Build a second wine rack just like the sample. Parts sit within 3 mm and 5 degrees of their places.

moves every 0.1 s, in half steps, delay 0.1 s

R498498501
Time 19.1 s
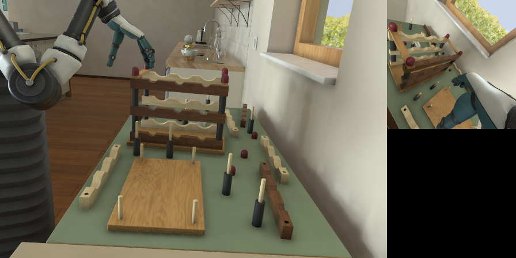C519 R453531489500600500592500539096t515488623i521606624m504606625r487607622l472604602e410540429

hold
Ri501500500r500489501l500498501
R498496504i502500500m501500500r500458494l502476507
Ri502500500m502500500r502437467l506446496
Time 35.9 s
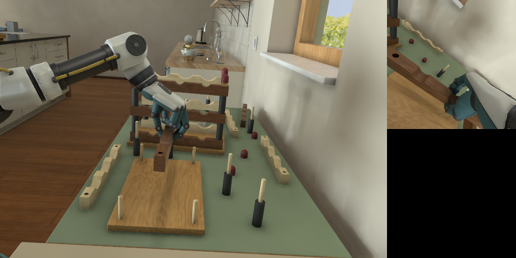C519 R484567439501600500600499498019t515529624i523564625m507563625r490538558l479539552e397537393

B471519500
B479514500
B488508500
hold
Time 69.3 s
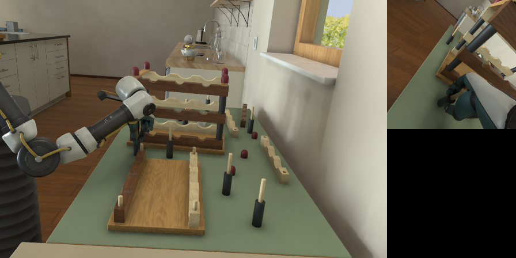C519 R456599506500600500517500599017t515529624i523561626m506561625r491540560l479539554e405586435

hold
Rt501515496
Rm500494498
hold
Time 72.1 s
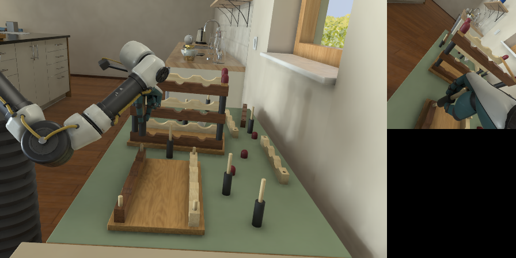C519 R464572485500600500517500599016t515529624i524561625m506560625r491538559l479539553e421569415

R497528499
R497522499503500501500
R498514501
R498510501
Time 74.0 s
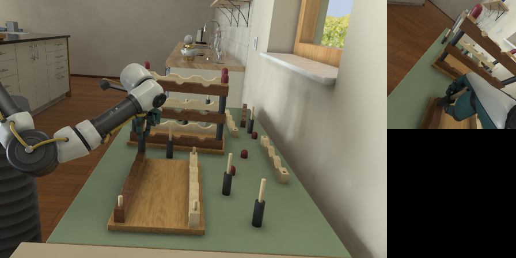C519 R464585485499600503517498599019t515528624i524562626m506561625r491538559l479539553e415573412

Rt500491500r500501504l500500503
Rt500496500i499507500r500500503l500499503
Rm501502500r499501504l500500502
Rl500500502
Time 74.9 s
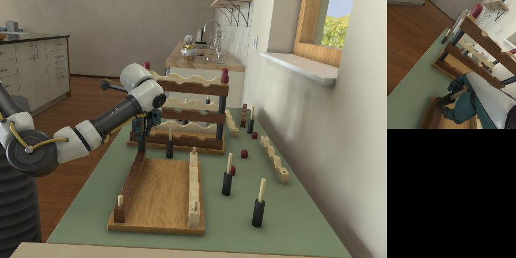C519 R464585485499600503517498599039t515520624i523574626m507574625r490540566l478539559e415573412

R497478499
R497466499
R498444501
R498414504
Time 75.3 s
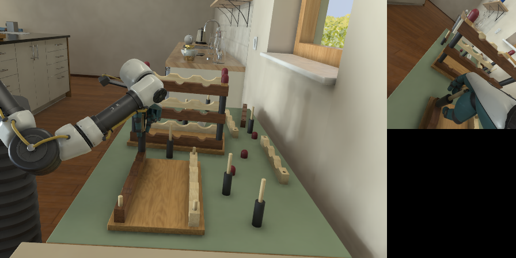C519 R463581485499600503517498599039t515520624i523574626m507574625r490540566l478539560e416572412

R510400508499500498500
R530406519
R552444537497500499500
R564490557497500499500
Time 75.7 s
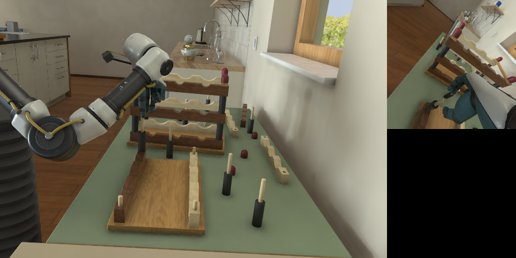C519 R467564487499600502517498599039t515520624i523574626m507574625r490540566l478539560e424566418

R564528569
R558544570496500498500
R547544560
R538536548
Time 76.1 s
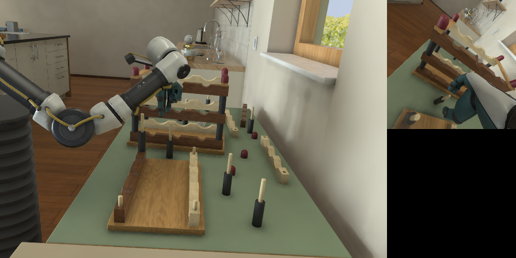C519 R480569499499600500517500599039t515520624i523574626m507574625r490540566l478539560e429565435

R526526531
R514516520
R506508510
hold
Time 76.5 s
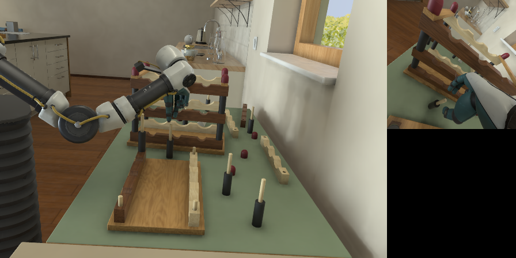C519 R485575505500600500517500599039t515520624i523574626m507574625r490540566l478539560e429564442

hold
hold
R497518499499500498500
R498540501
R497566502
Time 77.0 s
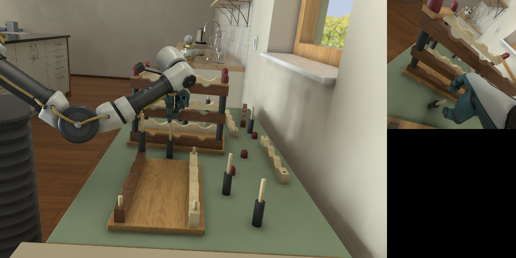C519 R485576505500600500517500599039t515520624i523574626m507574625r490540566l478539560e428565443

R497576502
R497578499
R498566501
R498548501
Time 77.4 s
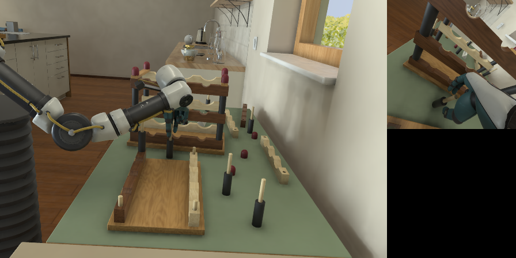C519 R485590506500600499517501599039t515520624i523574626m507574625r490540566l478539560e424570441

R497530502
R497514499
R498506501
hold
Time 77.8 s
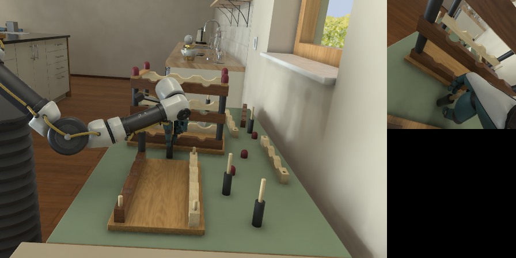C519 R485598506500600499517501599039t515520624i523574626m507574625r490540566l478539560e422572441

hold
hold
R496496500t500504500i500494499m500495500
hold
Rt500504500i500494500m500495500
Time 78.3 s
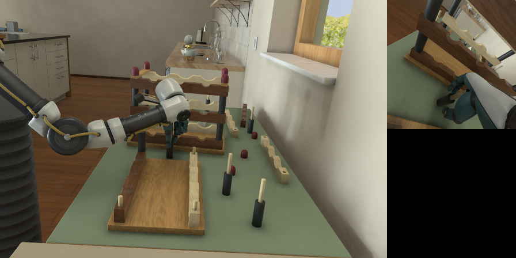C519 R485598506501600499517500599037t515521624i523573626m507573625r490540566l478539560e422573441

Rt500504500i500496500m500495500
Ri500496500m500495500
Rt500504500i500495500m500495500
Rt500504500i500496500m500495500
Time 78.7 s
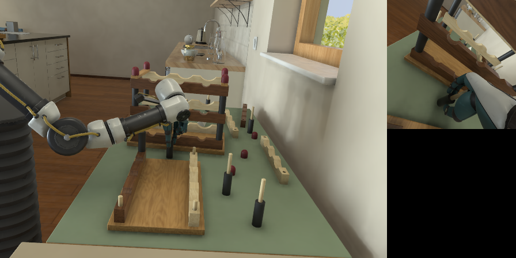C519 R485598506501600499517501599025t515526624i523566625m507566625r490540566l478539560e422573441

Rt500504500i500495500m500495500
Rt500499500i500499500m500494500
Rt500504499i500498499m500498499
Rt501512497i499496499m499497498r500500498l501501498
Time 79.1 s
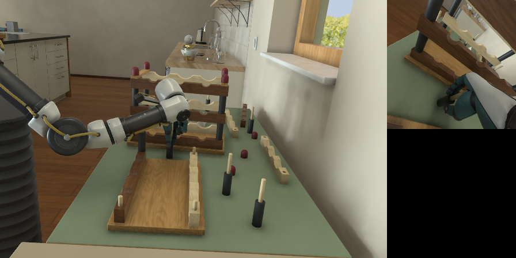C519 R485598506501600499517500599019t515527625i524562626m507561626r490540566l478539560e422573441

Rt501515496i499495498m499497497r500500497
Rt501512497m500495498r500500497l501501497
Rt501512497i499493498m500493497r500500497
Rr500500497l500500498
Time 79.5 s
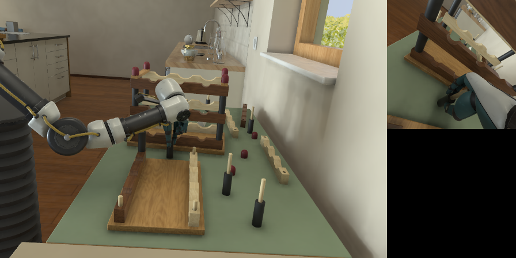C519 R485598506501600499517501599017t515529624i523562625m506561625r490540563l479540557e422573441

Rr500500497l500500498
Rt501513497r500500497l500500498
Ri499493498r500501497l500501498
Rr500498499
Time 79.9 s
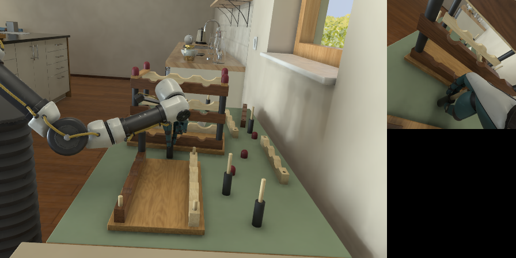C519 R485598506501600499517501599017t515529624i523561625m506561625r490540560l479540555e422573441

hold
hold
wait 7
R498478501
R501458497500502500500
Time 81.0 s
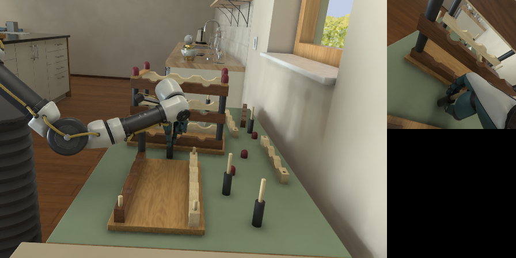C519 R485598506500600499517501599017t515529624i524561625m506561625r490538559l478541553e422573441

R516442484500514500500
R534440468500526500500
R546442456500532500500
R549442453500534500500
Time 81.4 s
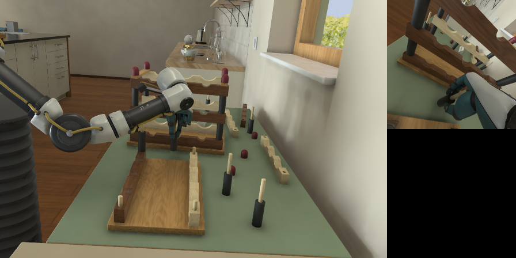C519 R489589502500600499527501596017t515529624i524561625m506561625r490538559l478541553e425570439

R547444454500536500500
R545446455500536500500
R542450457499534498500
R537456460499530498500
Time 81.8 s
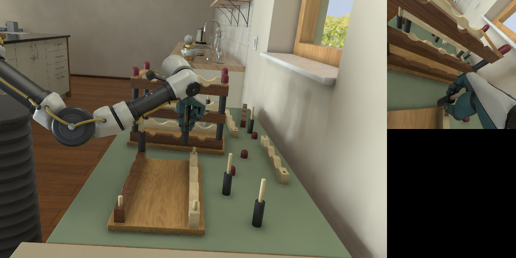C519 R499579493500600500549501587017t515529624i524561625m506561625r490538559l478541553e429564434

R531462466499526498500
R522470475500520500500
R514478485500512500500
R507486491500506500500
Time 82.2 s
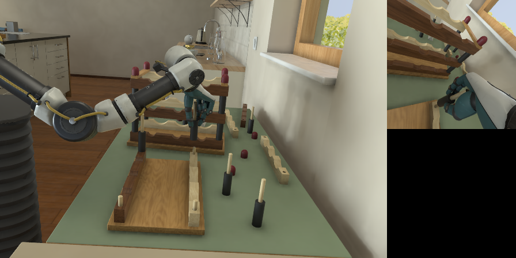C519 R505572486500600500562500578017t515529624i524561625m506561625r490538559l478541553e432559431

R501490497
R497494499499502498500
hold
hold
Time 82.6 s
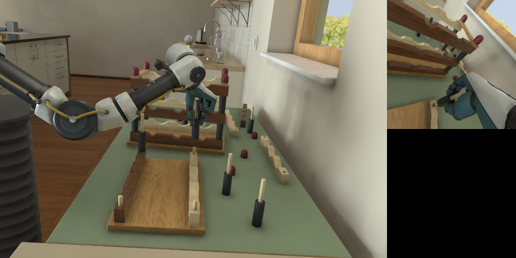C519 R506571485500600499564500577017t515529624i524561625m506561625r490538559l478541553e433558430

R498496501
hold
hold
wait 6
R496506500501500502500
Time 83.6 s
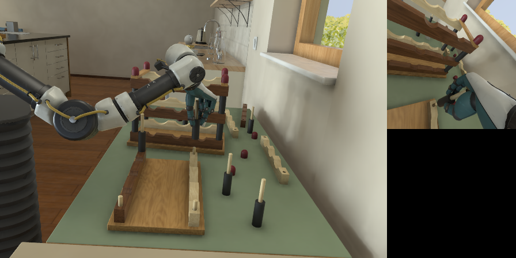C519 R506571485500600499564500577017t515529624i524561625m506561625r490538559l478541553e433558430

R497518499502500503500
R496526498505500504500
R497526499
R497520499
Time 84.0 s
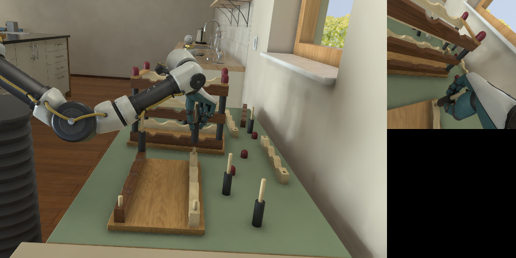C519 R506575485498600501564500577017t515529624i524561625m506561625r490538559l478541553e432559430

R498512501
R497510499
R496512500
R496516500
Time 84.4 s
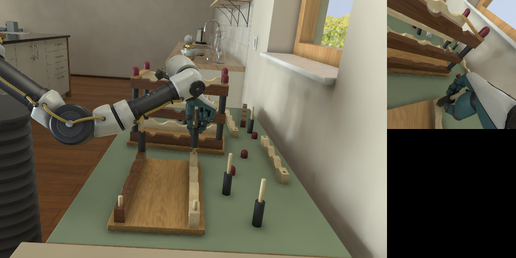C519 R506579485498600501564500577017t515529624i524561625m506561625r490538559l478541553e431561429

R498518501
R498518501
R498516501
R497512502
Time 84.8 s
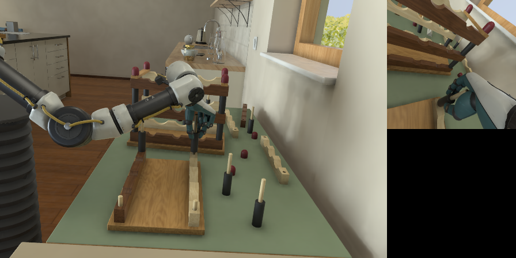C519 R506583485498600501564500577017t515529624i524561625m506561625r490538559l478541553e430562429

R497508502
hold
R497498499
hold
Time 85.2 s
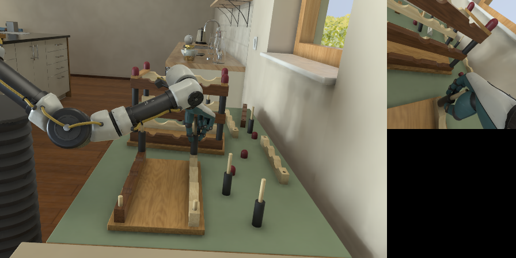C519 R506585485498600501564500577017t515529624i524561625m506561625r490538559l478541553e429563429

hold
Rt500507499i499497499m500497499
Rt500499500i500499500m500499500
Rt500498500i500502500m500502500
Rt500496500i500504500m500504500
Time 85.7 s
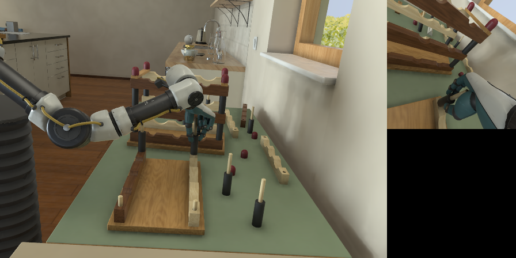C519 R506585485498600502564500577018t515528625i524562625m506561625r490538559l478541553e429563429

Rt500491500i500512500m500512500r500500502l500500501
Rt500492500m500512500r500501504l500499504
Rt500496500i500507500m500507500r500500503
Rr500502504l500499503
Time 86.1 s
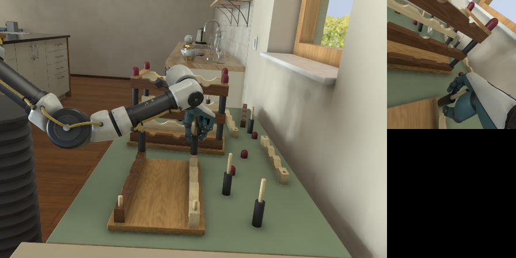C519 R506585485498600501564500577036t515521625i524572626m506572625r490538561l478541555e429563429

Rr500501503l501499503
Rr500501503
hold
hold
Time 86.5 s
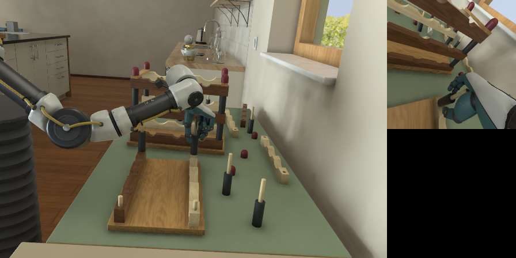C519 R506585485498600501564500577039t515520625i524574626m506574625r490540566l479539560e429563429

R497492502
R497488502
R498476501
R497464499
R497438499
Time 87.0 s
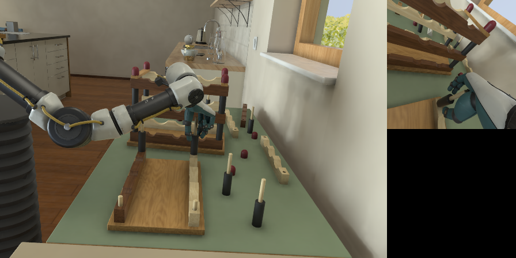C519 R506583485498600501564500577039t515520625i524574626m506574625r490540566l479539560e429563429

R496410500
R502396511
R506406526
R509428539498498501500
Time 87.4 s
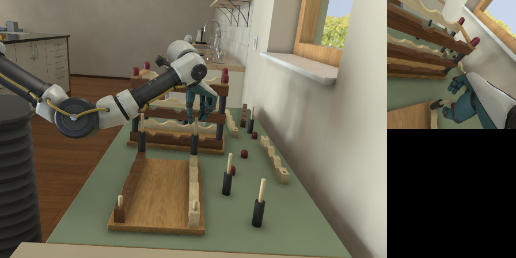C519 R506567486498600502564500577039t515520625i524574626m506574625r490540566l479539560e433557430

R508448542
R507468531
R502484515
R498492504
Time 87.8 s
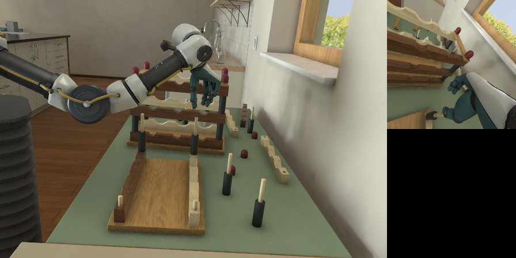C519 R508558493498600501563501577039t515520625i524574626m506574625r490540566l479539560e438550439

hold
hold
hold
B499496500
B498488500
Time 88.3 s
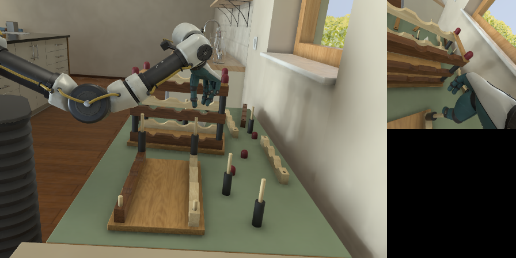C519 R508558493498600501564501577039t515520625i524574626m506574625r490540566l479539560e438550439

B496478500
B495470500
R500498496 B494463500
B493458500
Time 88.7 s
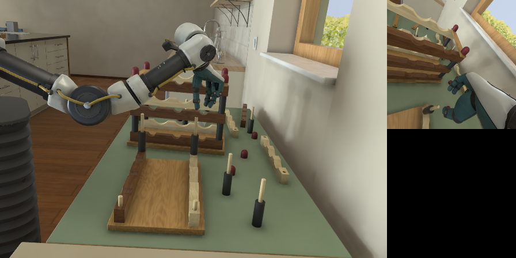C519 R511558486498600501564501577039t515520625i524574626m506574625r490540566l479539560e441550431

B492455500
R496494505499500498500 B491452500
B491451500
R496496500 B491452500
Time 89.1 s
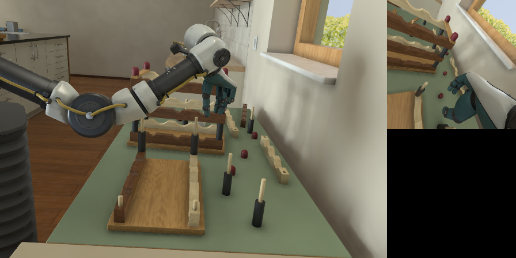C519 R518558467498600501564501577039t515520625i524574626m506574625r490540566l479539560e447550414

B492455500
B493459501
B494465501
B495472500
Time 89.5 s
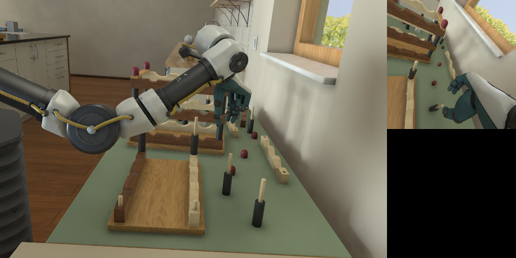C519 R525558449498600501563501577039t515520625i524574626m506574625r490540566l479539560e454550395

B497480499
B498489500
hold
hold
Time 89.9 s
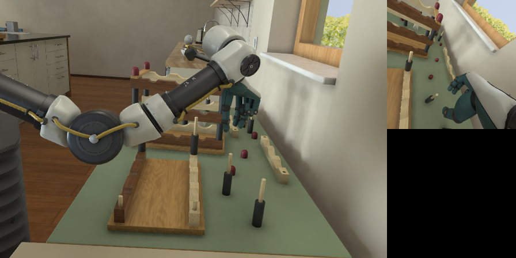C519 R528558440498600501564501577039t515520625i524574626m506574625r490540566l479539560e457550387

hold
hold
hold
hold
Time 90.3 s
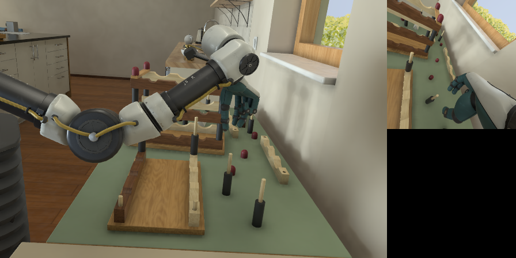C519 R527558441499600500563501577039t515520625i524574626m506574625r490540566l479539560e457550387

hold
hold
R499512510
R503532517
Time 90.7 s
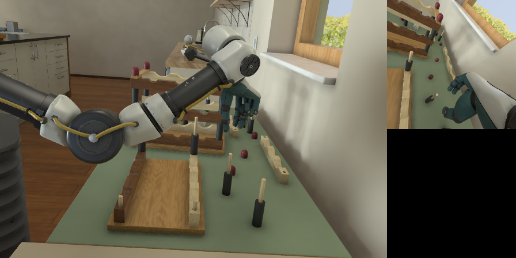C519 R528558440498600500563501577039t515520625i524574626m506574625r490540566l479539560e457550387

R505554527499500498500
R505560532
R502556531
R503544524501502497500
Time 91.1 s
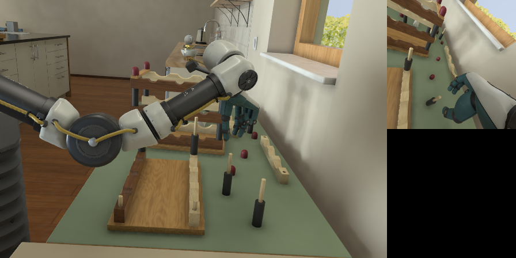C519 R529567445499600500563501577039t515520625i524574626m506574625r490540566l479539560e456553389

R500528516
R498514508
R498504504499500498500
R498498501
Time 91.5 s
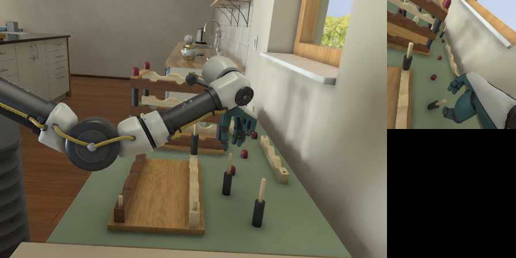C519 R530574448500600500564500577039t515520625i524574626m506574625r490540566l479539560e454556391

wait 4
R497494499
hold
hold
hold
R497518499
